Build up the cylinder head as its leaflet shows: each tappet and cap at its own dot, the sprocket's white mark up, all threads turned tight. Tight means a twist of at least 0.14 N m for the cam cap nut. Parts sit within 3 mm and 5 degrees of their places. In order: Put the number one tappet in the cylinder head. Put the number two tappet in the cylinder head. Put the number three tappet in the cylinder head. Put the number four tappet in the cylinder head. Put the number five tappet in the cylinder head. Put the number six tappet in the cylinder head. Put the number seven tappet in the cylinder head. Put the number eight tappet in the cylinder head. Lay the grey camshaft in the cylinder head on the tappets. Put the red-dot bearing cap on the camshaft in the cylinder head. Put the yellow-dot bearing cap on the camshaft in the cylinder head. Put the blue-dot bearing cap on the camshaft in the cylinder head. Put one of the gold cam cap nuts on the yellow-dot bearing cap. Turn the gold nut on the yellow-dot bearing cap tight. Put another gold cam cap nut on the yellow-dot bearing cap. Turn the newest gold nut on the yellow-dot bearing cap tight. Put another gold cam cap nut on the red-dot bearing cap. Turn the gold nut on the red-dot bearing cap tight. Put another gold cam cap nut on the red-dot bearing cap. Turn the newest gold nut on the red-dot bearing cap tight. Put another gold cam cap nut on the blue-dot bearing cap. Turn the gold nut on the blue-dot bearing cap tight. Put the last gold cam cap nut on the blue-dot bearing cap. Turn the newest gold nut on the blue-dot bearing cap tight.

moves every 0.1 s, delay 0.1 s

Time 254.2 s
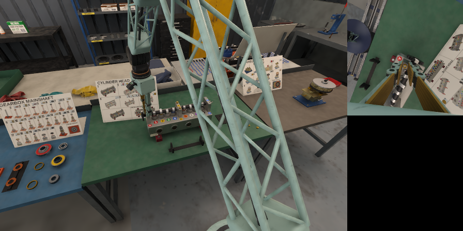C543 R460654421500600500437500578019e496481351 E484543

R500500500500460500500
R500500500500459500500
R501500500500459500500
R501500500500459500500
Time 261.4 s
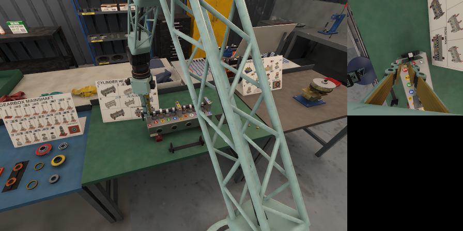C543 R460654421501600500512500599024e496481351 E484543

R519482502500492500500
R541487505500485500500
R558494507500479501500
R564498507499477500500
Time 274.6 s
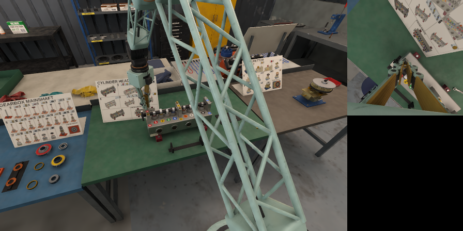C543 R456653435500600500557500582012e495487358 E484543

R500500500500500500500
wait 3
R500500500500500500510
R500500500500500500507
hold
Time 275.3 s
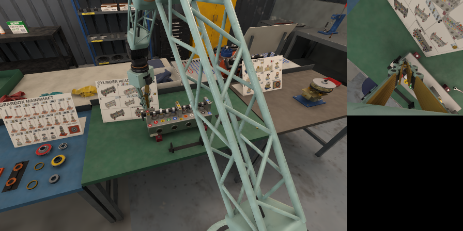C543 R456653435500600500557500582017e495487358 E484543

hold
R500500500500499500500
R499501500500489500500
R499501500500474500500
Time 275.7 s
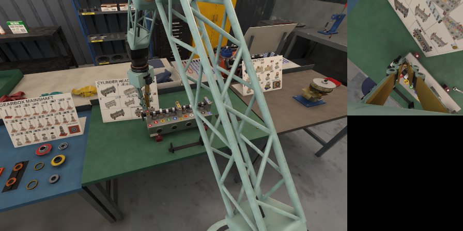C543 R456653435500600500555500584019e495487358 E484543

R500501500500465500500
R500501500500461500500
R500501500500459500500
R500500500500459500500
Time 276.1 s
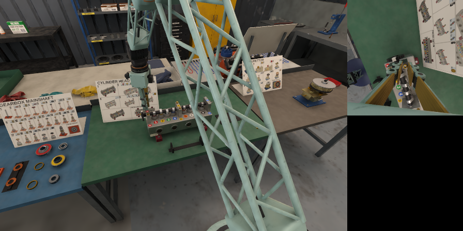C543 R456653435500600500497500600019e495488358 E484543

R500499500500459500500
R500500500500459500500
R500500500500459500500
R500500500500459500500
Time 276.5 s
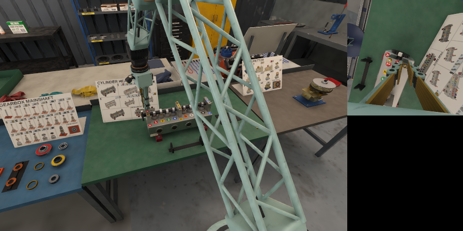C543 R456653435500600500439500579019e495487358 E484543

R500500500500459500500
R500500500500459500500
R500500500500459500500
R500500500500459500500
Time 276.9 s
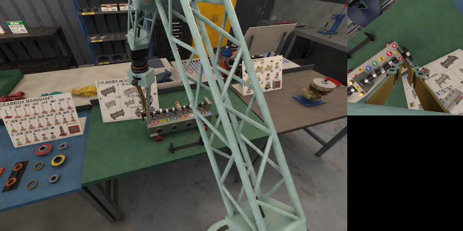C543 R456653435500600500404500529019e495487358 E484543

R500500501500459500500
R500500500500460500500
R500500500500459499500
R500500500500459499500
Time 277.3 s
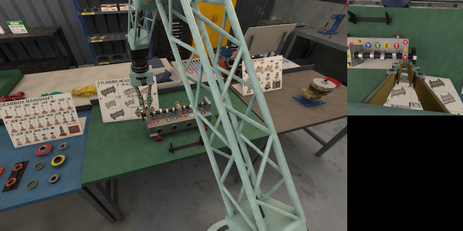C543 R456653435500600500403500475019e495487358 E484543

R500500500500459500500
R500500500500459500500
R500500500500459500500
R500500500500459500500
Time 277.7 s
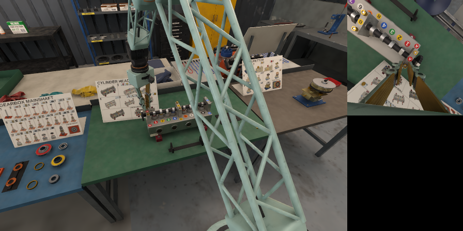C543 R456653435500600500436500423019e495488358 E484543

R500500500500459500500
R500500500500459500500
R500500500500459500500
R500500500500459500500
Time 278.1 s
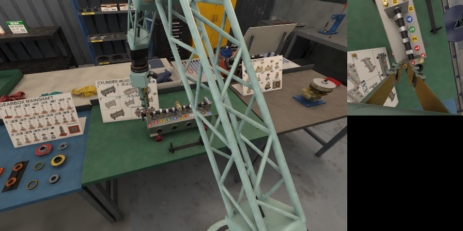C543 R456653435500600500501500400019e495488358 E484543

R500500500500459500500
R500500500500459500500
R500499500500459500500
R500500500500459500500
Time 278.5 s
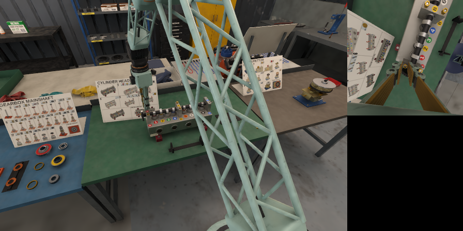C543 R456653435500600500552500415019e495488358 E484543

R500500500500459500500
R500500500500459500500
R500500500500459500500
R500500500500460500481
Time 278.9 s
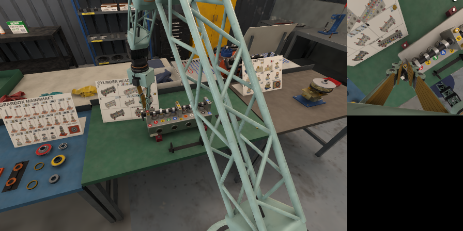C543 R456653435500600500595500469019e495488358 E484543

R500500500500473500500
R500500500500489500500
hold
hold
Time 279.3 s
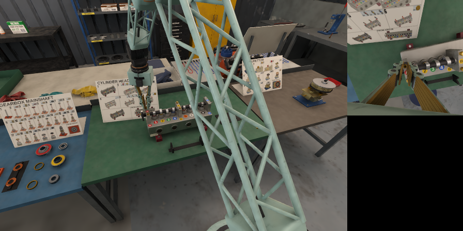C543 R456653435500600500600500493012e495488358 E484543

hold
R500500500500502500500
R500500500500514500500
R500500500500530500500
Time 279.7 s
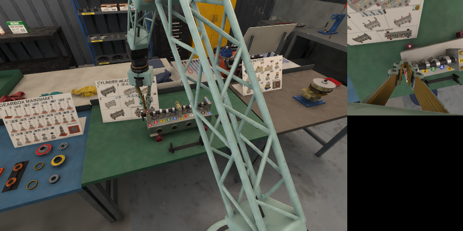C543 R456653435500600500599500490012e495488358 E484543

R500500500500539500500
R499500500500541500500
R499500500500541500500
R499500500500540500500
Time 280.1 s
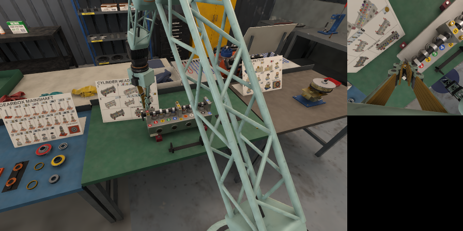C543 R456653435500600500577500437012e495488358 E484543

R500500500500540500500
R500500500500541500500
R499500500500541500500
R499500500500541500500
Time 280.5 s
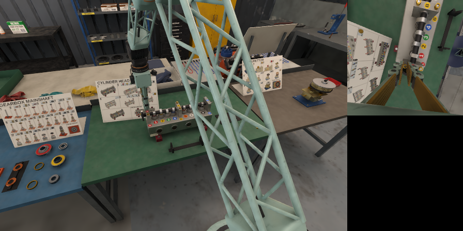C543 R456653435500600500519500402012e495488358 E484543

R499500500500540500500
R499500500500541500500
R499500500500541500500
R499500500500540500500
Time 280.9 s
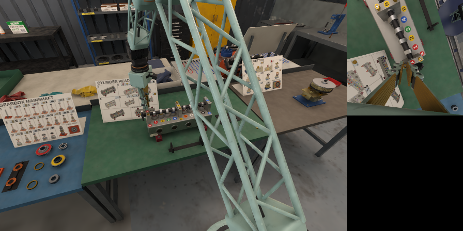C543 R456653435500600500465500406012e495488358 E484543

R499500500500540500500
R499500500500541500500
R499500500500541500500
R500500500501541500500
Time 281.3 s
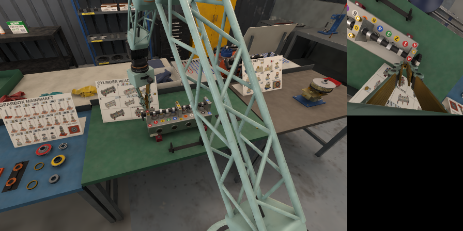C543 R456653435500600500418500443012e495488358 E484543

R500500500500541500500
R499500500500541500500
R499500500500540500500
R499500500500540500500
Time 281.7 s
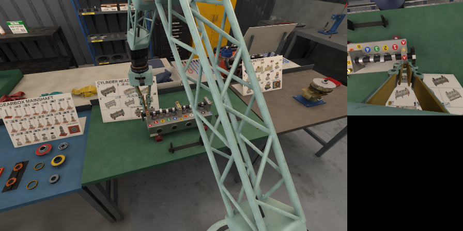C543 R456653435500600500400500502012e495488358 E484543

R500500500500541501500
R500500500500541500500
R500500500500541500500
R499500500500541500500
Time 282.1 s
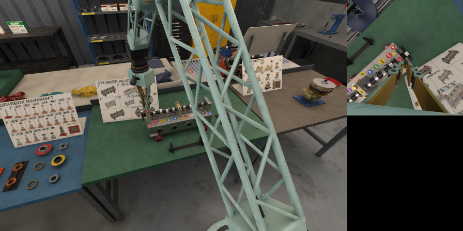C543 R456653435501600500424501565012e495488358 E484543

R500500500501541500500
R500500500500540500500
R500500500500540501500
R500500500500541500500
